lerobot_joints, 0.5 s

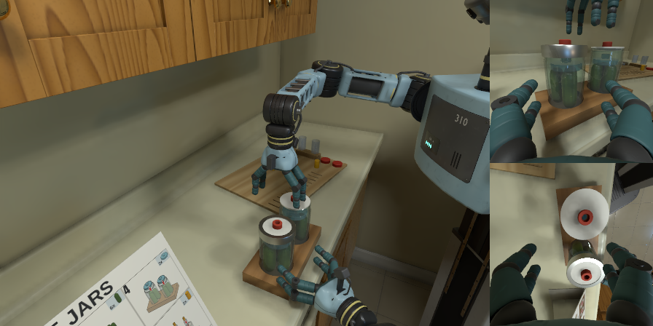R joints 100 14 -97 80 -80 87 97, 502 -12 200, 1 1 -100, -84 55 0, 100, tips 18 -58 131, 19 58 131, -19 58 131, -19 -58 131. L joints 12 59 -53 102 10 31 124, 459 121 82, 53 -85 0, -85 -53 0, 97, tips 19 56 131, 19 -56 131, -19 -56 131, -19 56 131. Torso joints 808. Base. Camera 576 637 622, 1 -89 -46, -100 0 -3
{"right_j1.pos": 100.5, "right_j2.pos": 14.5, "right_j3.pos": -97.0, "right_j4.pos": 79.6, "right_j5.pos": -79.7, "right_j6.pos": 86.8, "right_j7.pos": 97.3, "right_grip.pos": 89, "right_thumb_x.pos": 18.3, "right_thumb_y.pos": -57.9, "right_thumb_z.pos": 131.1, "right_index_x.pos": 18.6, "right_index_y.pos": 58.3, "right_index_z.pos": 131.2, "right_middle_x.pos": -18.6, "right_middle_y.pos": 58.3, "right_middle_z.pos": 131.2, "right_ring_x.pos": -18.6, "right_ring_y.pos": -57.7, "right_ring_z.pos": 131.3, "left_j1.pos": 12.4, "left_j2.pos": 59.2, "left_j3.pos": -52.9, "left_j4.pos": 101.8, "left_j5.pos": 9.9, "left_j6.pos": 31.1, "left_j7.pos": 123.9, "left_grip.pos": 86, "left_thumb_x.pos": 18.5, "left_thumb_y.pos": 56.4, "left_thumb_z.pos": 131.1, "left_index_x.pos": 18.6, "left_index_y.pos": -56.4, "left_index_z.pos": 131.4, "left_middle_x.pos": -18.6, "left_middle_y.pos": -56.3, "left_middle_z.pos": 131.2, "left_ring_x.pos": -18.6, "left_ring_y.pos": 56.0, "left_ring_z.pos": 131.2, "t1.pos": 808.3, "forward.pos": 0.0, "left.pos": 0.0, "turn_left.pos": 0.0}

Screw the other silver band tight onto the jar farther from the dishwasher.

{"right_j1.pos": 102.2, "right_j2.pos": 41.5, "right_j3.pos": -96.5, "right_j4.pos": 99.6, "right_j5.pos": -80.9, "right_j6.pos": 89.8, "right_j7.pos": 74.9, "right_grip.pos": 89, "right_thumb_x.pos": 18.4, "right_thumb_y.pos": -57.8, "right_thumb_z.pos": 131.2, "right_index_x.pos": 18.6, "right_index_y.pos": 58.5, "right_index_z.pos": 131.2, "right_middle_x.pos": -18.6, "right_middle_y.pos": 57.6, "right_middle_z.pos": 131.2, "right_ring_x.pos": -18.6, "right_ring_y.pos": -57.7, "right_ring_z.pos": 131.3, "left_j1.pos": -24.7, "left_j2.pos": 29.8, "left_j3.pos": -30.9, "left_j4.pos": 119.0, "left_j5.pos": 15.1, "left_j6.pos": 8.1, "left_j7.pos": 84.6, "left_grip.pos": 86, "left_thumb_x.pos": 18.5, "left_thumb_y.pos": 56.4, "left_thumb_z.pos": 131.0, "left_index_x.pos": 18.6, "left_index_y.pos": -56.5, "left_index_z.pos": 131.4, "left_middle_x.pos": -18.6, "left_middle_y.pos": -56.4, "left_middle_z.pos": 131.2, "left_ring_x.pos": -18.6, "left_ring_y.pos": 56.6, "left_ring_z.pos": 131.1, "t1.pos": 808.3, "forward.pos": 0.0, "left.pos": 0.1, "turn_left.pos": 0.0}
